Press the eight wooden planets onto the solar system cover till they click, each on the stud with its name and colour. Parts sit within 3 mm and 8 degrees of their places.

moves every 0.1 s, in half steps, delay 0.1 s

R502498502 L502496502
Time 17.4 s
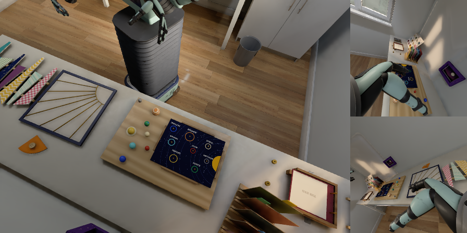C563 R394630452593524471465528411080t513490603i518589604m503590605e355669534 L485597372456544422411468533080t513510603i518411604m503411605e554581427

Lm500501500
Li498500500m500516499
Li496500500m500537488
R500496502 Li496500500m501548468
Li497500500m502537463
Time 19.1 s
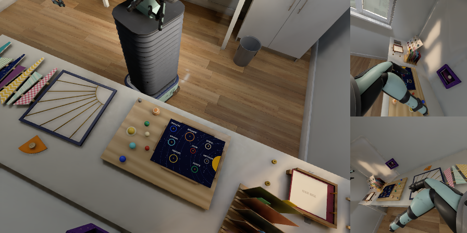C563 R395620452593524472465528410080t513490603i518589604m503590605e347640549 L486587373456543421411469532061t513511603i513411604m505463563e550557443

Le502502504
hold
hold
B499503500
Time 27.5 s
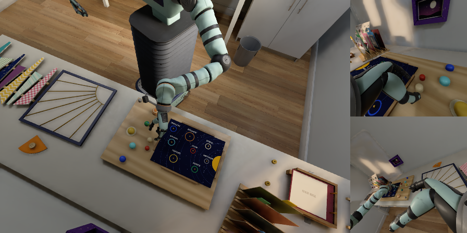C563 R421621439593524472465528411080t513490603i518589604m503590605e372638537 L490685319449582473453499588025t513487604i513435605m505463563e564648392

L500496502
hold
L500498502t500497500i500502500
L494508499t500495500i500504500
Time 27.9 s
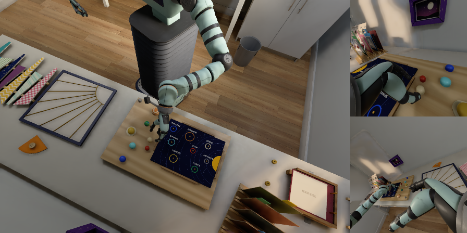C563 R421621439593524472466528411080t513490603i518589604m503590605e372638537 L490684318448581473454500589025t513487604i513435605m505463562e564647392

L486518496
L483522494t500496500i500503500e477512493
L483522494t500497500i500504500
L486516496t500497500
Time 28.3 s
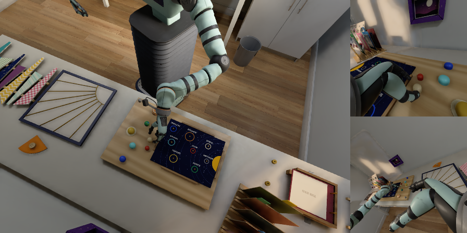C563 R421621439593524472465528411080t513490603i518589604m503590605e372638537 L488689317448581474454500589019t513482604i513438605m505463562e561649392

L492508499t500497500
Lt500497500i500503500
Lt500497500
Lt499497500i499503500
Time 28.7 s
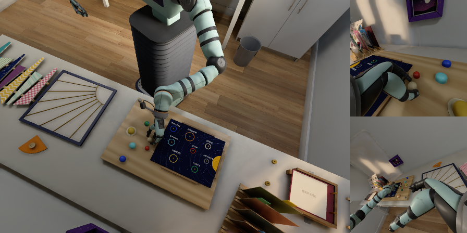C563 R421621439593524472465528411080t513490603i518589604m503590605e372638537 L486692316448581473454500589013t513479604i513442605m505464562e559651391

Lt499496500i499503500
Lt500496500
Li500504500
Lt500499500i500502500
Lt500495499i501506499m500500499
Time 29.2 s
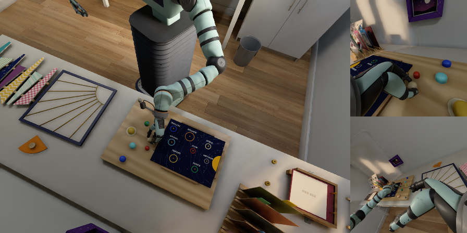C563 R421621439593524472466528411080t513490603i518589604m503590605e372638537 L485692316448581473454500589009t513475604i512444605m505464562e559651391

L502494502t501493498i502507498m500500497
L510482501500496500500t501492498
L522468499500488500500t501490498i501509498m500500497
L547462498500480500500m500500497
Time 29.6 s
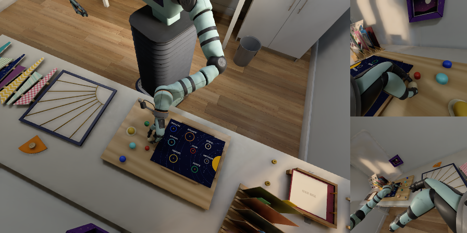C563 R421621439593524472466528411080t513490603i518589604m503590605e372638537 L486690316449582473453500588007t513475604i514446605m505463560e559651391

L569462496500476500500t501491497
L583470494500474500500t501490497i501511497m500500497
L594478491500472500500t501489496i502512496e541476513
L596484492500470500500m500500498e539476513
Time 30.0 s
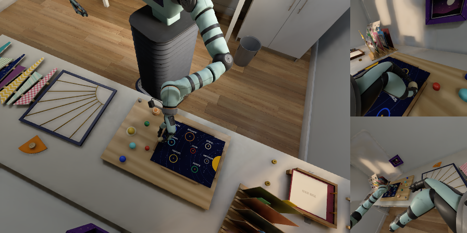C563 R421621439593524472466528410080t513490603i518589604m503590605e372638537 L501683314454581464439500579007t513474604i513446605m505463557e566647393

L596488492500470500500t501488496m500500498
L596492492500470500500
L596496492500470498500
L596502492500470498500m500499499
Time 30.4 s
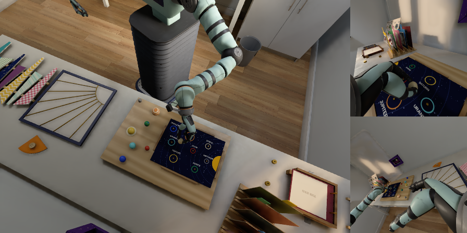C563 R421621439593524472466528411080t513490603i518589604m503590605e372638537 L522681312463581455422499563006t513474604i513447605m505463554e575643397

L594506493498470500500
L585510494498472500500e510516517
L573516495500476498500e500524514
L549520496500482498500e493524509
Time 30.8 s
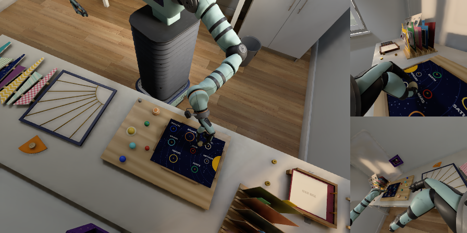C563 R421621439593524472466528411080t513490603i518589604m503590605e372638537 L543683310473581448410499545007t513474604i513447605m505462553e580643402

L526520499500486500500e487526506
L512512501t501490497i501509497e490520503
Lt500494499i500506499
L500496504498500498500t501495499i500505499
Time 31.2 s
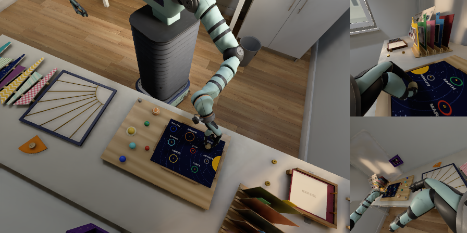C563 R421621439593524472465528411080t513490603i518589604m503590605e372638537 L551688309479582446406499535007t513474604i513446605m505462553e579648404

Lm500500501
Lm500500502
Lt500496499
L502498502t500497499i501503499
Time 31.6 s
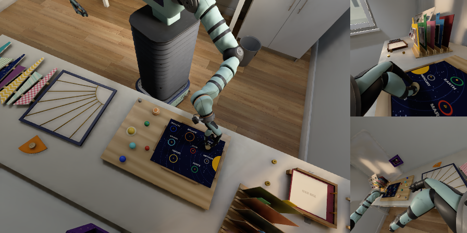C563 R421621439593524472466528411080t513490603i518589604m503590605e372638537 L551688309480581446406500535001t514470603i513450604m505463554e579648404

L503498504t499500501i500501501m500501508
L503498506t499505501
L503500504i500501501
L502504502i500504501
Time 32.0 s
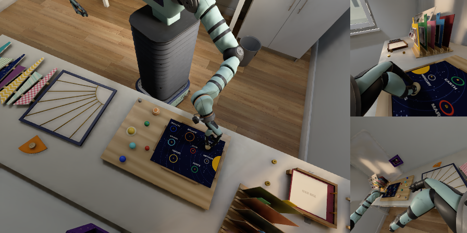C563 R421621439593524472466528411080t513490603i518589604m503590605e372638537 L552688309480581445406500535000t513470604i514451605m505464560e579648404

L502508502i500504500
L500506502t500498500i500502499
Lt500491498i501507497m500500499
Lt500498500i500502500m499500500
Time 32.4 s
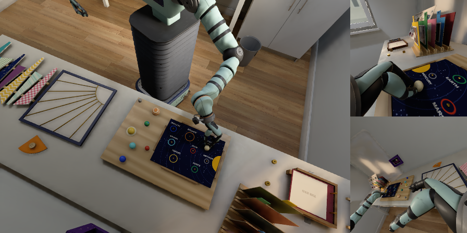C563 R421621439593524472465528411080t513490603i518589604m503590605e372638537 L552690309480581446406500535002t513474604i514455605m505464562e579649404

Lt500497501i500502501
Lt500499501m500500501
L501494504t500504501i499491500
L501492506t500510500i499485500
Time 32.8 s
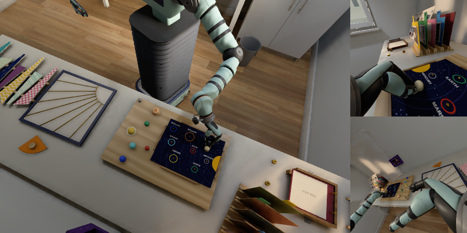C563 R421621439593524472466528411080t513490603i518589604m503590605e372638537 L552690309480581446406500535000t513470605i514457605m505464562e579649404

L503486508t500515500i499480500e497514508
L504478513t500514500i499483500e498518514
L506476517
L506472519
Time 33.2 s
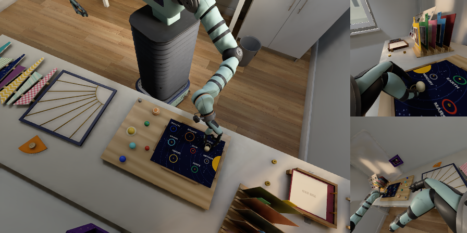C563 R421621439593524472466528411080t513490603i518589604m503590605e372638537 L552687311480581446406500535018t513482605i513439605m505464563e579651406

L506476517
L503486510
hold
L500496502
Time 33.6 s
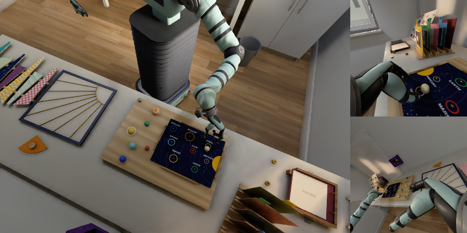C563 R421621439593524472466528411080t513490603i518589604m503590605e373638537 L553683314480581445406500535025t513486605i512435605m505464563e581650408

hold
L498496498
L493494489500502502500
L490494485
L493494491
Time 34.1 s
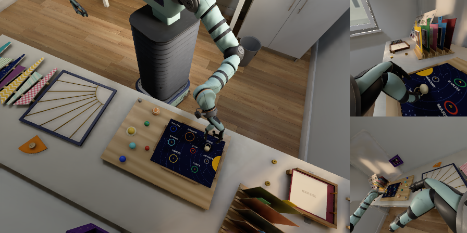C563 R421621439593524472465528411080t513490603i518589604m503590605e373638537 L553683312479581446407500536025t513486605i512435605m505464563e580650407

hold
hold
L497508496t500496500i500502500
L494520487t500493500i500505500
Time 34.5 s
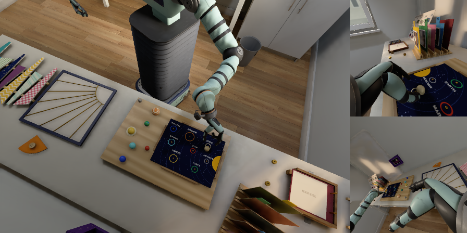C563 R421621439593524472466528411080t513490603i518589604m503590605e373638537 L552683311479581446407499536025t513486605i512435605m505464563e579650406

L492524483i500505500
L492522485t500494500i500505500
L495514489t500495500i500505500
L497508494t500495500i500505500
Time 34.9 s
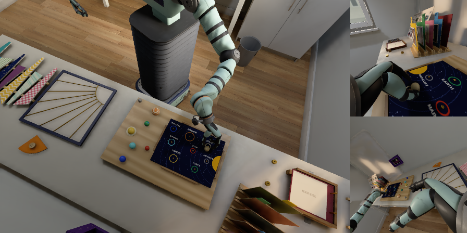C563 R421621439593524472465528411080t513490603i518589604m503590605e373638537 L550689307479581446407499536016t513480605i513439605m505464563e575652404

Lt500495500i500506500
Lt500495500i500506500
Lt500499500i500502500
Lt500495498i501505498m500500499
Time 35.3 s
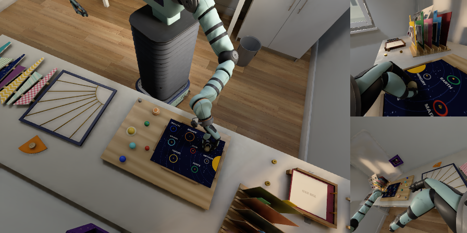C563 R421621439593524472465528411080t513490603i518589604m503590605e372638537 L550690306479581446407499536009t513475605i513444606m505464563e574653403

Lt501490497i502510497m500500497
Lt501487496i502512496
Lm500500497
Lt501488496m500500497
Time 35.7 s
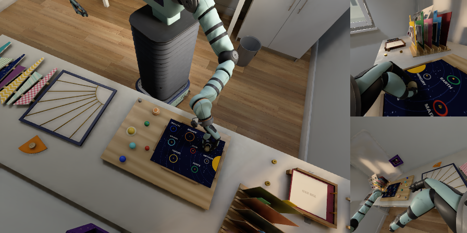C563 R421621439593524472465528411080t513490603i518589604m503590605e373638537 L550690306479581446407499536007t513474604i513446605m505463561e574652403

Li501511497
L500484504m500500497
L501472506
L508470515e516488502
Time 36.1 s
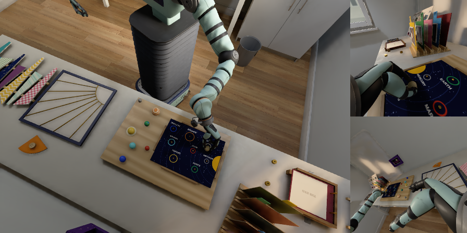C563 R421621439593524472466528411080t513490603i518589604m503590605e373638537 L550688306479581446407499536006t513473604i513445605m505463557e574652403

L511478522500498500500t501489497i502512496m500500498e519490508
L508496517
L503512510
L501512506m500500498
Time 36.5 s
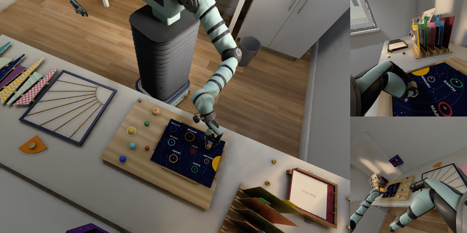C563 R421620439593524472465528411080t513490603i518589604m503590605e372638537 L551686309479581446406499535007t513474604i513446605m505463555e578651405

hold
hold
hold
L500496500m500499499
L500500500
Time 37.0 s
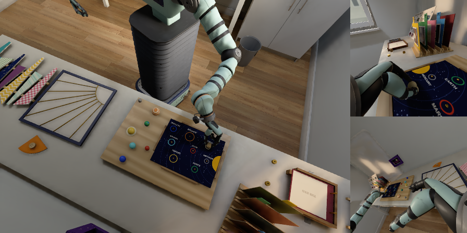C563 R421621439593524472466528411080t513490603i518589604m503590605e372638537 L552688310479581446406499535007t513474604i513446605m506463553e578652405

L500506502
L500508502
L500504502
hold
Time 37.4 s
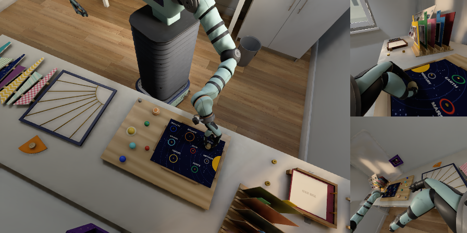C563 R421621439593524472465528411080t513490603i518589604m503590605e372638537 L551690309479581446406499535007t513474604i513446605m505462553e577652405

hold
L500498502t502484494i502515495m500500501
L500502502t504471487i505527488
L500506502t506460476i508537477
L502510502i509538476
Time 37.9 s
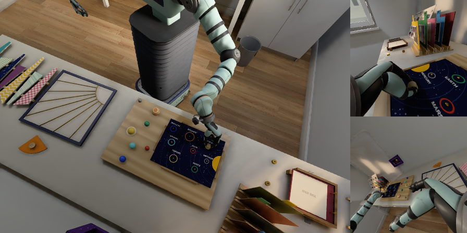C563 R421621440593524472466528410080t513490603i518589604m503590605e372638537 L551690309479581445406500535006t513473604i513446605m506462553e577652405

L502514502
L502518500
L500518500m500500499
hold
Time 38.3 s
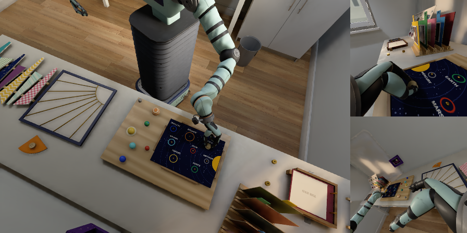C563 R421621440593524472466528410080t513490603i518589604m503590605e372638537 L551691309479581445406500535005t515472604i513446605m506462553e577653406

hold
L502510500t502470484i506531484
L502504500t501489497i502512497
L500500500t500501500i500499500
L500494500t500501500i500498500
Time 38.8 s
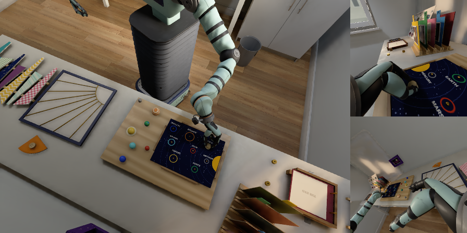C563 R421621440593524472466528411080t513490603i518589604m503590605e372638537 L551690309480581445406500535006t515473604i513446605m506462552e577653406

L496482500500506500500t500501500
L488468501500514500500t501501500i500498500e513478496
L468460502500522500500t500507500i500495500m500500502e511474491
L447460502500528498500t499511500i500491500m500500505e504478486
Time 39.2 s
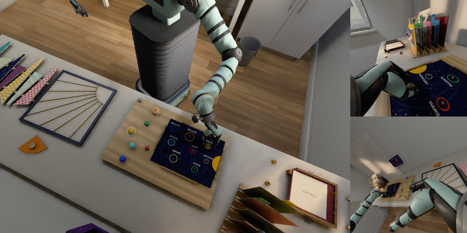C563 R421620439593524472465528411080t513490603i518589604m503590605e372638537 L549686309476581447409500542009t515475604i513443605m506462552e578651405

L434468500500532498500t498510500i500493500m500501507
L426476499502534500500i500497500m500501506
L422482498502536500500m500500505
L420488498500536498500t499501500m500500503
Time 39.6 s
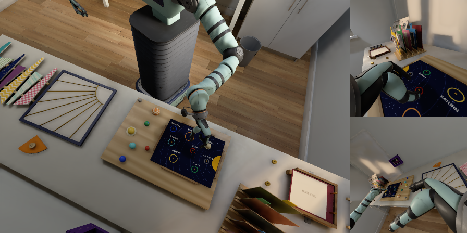C563 R421621439593524472465528411080t513490603i518589604m503590605e372638537 L533681308464582456422500563022t514485604i513436605m506464559e578647402

L420492498500536498500
L420494498502536500500m500500501
L422498496502534500500
L422500496500534500500e467494474
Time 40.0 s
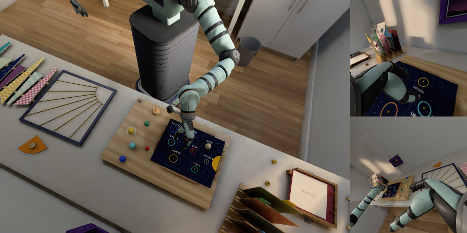C563 R421621439593524472465528411080t513490603i518589604m503590605e372638537 L515680308455583468442500582023t513486604i513436605m506463562e572646397

L420502498500536500500
L422504498502536500500
L428506497502532500500
L438508498500528500500
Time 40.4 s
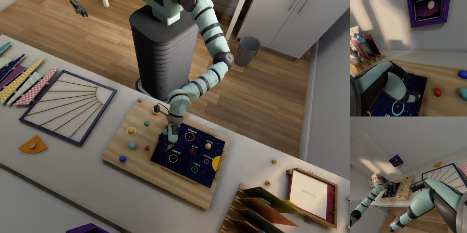C563 R421621439593524472465528411080t513490603i518589604m503590605e372638537 L497682307449584482466500594023t513486604i513436605m506463562e565645392

L454508500500522500500
L470506500500514500500
L486502500500508500500
hold
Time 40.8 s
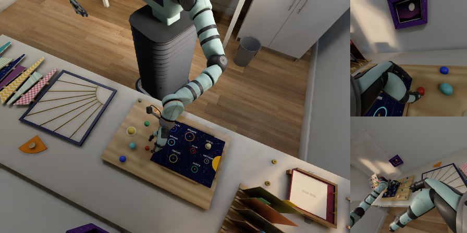C563 R421621439593524472465528411080t513490603i518589604m503590605e372638537 L487684306447584489480500598023t513486604i513436605m506463562e558646388

hold
hold
L494510503t500495500i500504500
L485522504
L484524502i500504500
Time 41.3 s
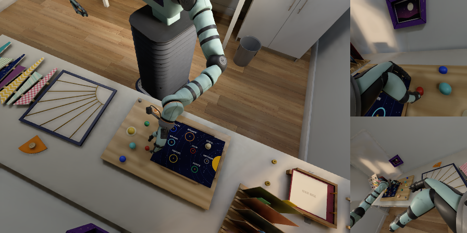C563 R421621439593524472465528411080t513490603i518589604m503590605e372638537 L487685306447584490481500598022t513485604i513437605m506463562e557647388

L486522500t500496500i500504500
L490516501t500497500i500504500
L494510501t500497500i500504500
Lt500496500i500504500
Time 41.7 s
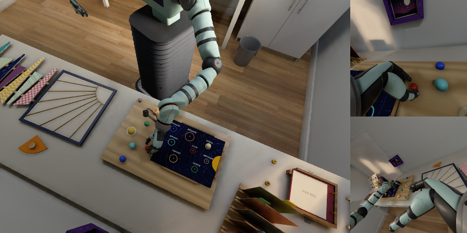C563 R421621439593524472466528411080t513490603i518589604m503590605e372638537 L484691306447584490481500598014t513480604i513442605m506463562e553650389

Li500504500
Lt500496500i500504500
Lt500496500i500504500
Li500504500
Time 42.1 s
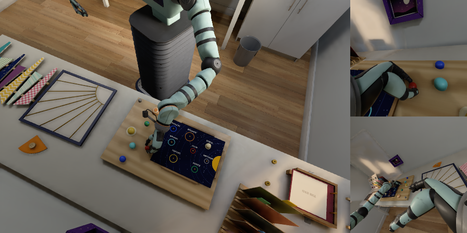C563 R421621439593524472466528411080t513490603i518589604m503590605e372638537 L483692306447584490481500598009t513476604i513446605m506463562e552650389

Lt500498499i500502499
Lt500494498i501506498m500500499
Lt500490497i501510497m500500497
L502494502500498500500
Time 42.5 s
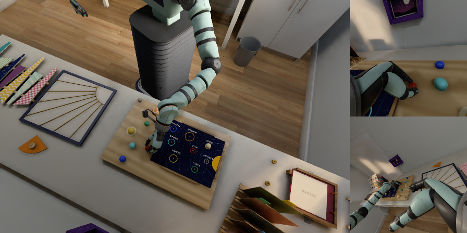C563 R421621439593524472466528411080t513490603i518589604m503590605e372638537 L483692306447584490481500598007t513475604i513448605m506463562e552650389

L506482503500492500500t500490497i501510497m500500497
L516470504500486500500t501489497i502510497m500500497
L534466502500478500500t501488497i502511497
L552466502500472500500i502511496m500500497
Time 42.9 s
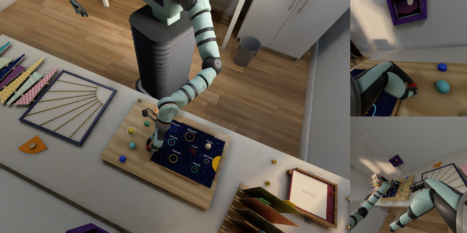C563 R421621439593524472466528411080t513490603i518589604m503590605e372638537 L485689306448584487475499597005t513474604i513449605m506463558e554650389

L566470500498468500500
L573476499498464500500m500500498
L574484501500464500500m500500498
L574490501500464500500
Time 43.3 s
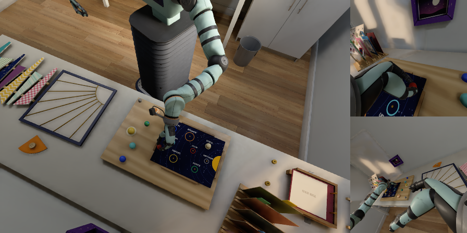C563 R421621439593524472466528411080t513490603i518589604m503590605e372638537 L499683305452584474452500588005t513474604i513449605m506463555e561649392

L577494499500464500500e521496511
L577496499500464500500m500499498
L577500499500464498500
L575506499500464498500
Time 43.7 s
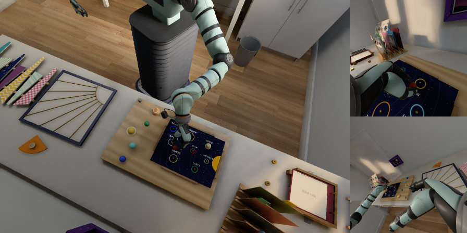C563 R421620439593524472466528410080t513490603i518589604m503590605e373638537 L516682305461584462430500571005t513474604i513449605m506463554e566649395

L566510500500468500500
L554516501500472500500
L536518500500478498500
L520518502500484498500
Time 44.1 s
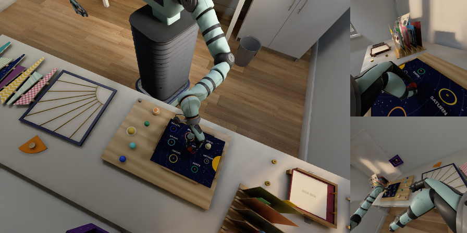C563 R421621439593524472466528411080t513490603i518589604m503590605e372638537 L531685304471584454415499552006t513474604i513449605m506462552e568651397

L508510503
L502500502
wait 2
L500498502
L500500500
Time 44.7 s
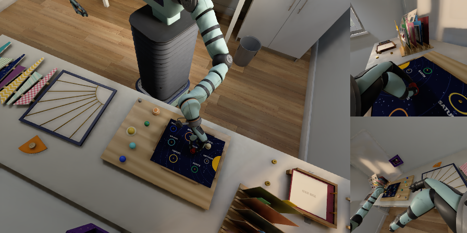C563 R421621439593524472466528411080t513490603i518589604m503590605e372638537 L534688304475584452411500546006t513474604i513449605m506462552e567653398

L500504500
L500508502
hold
L500500504t502488496
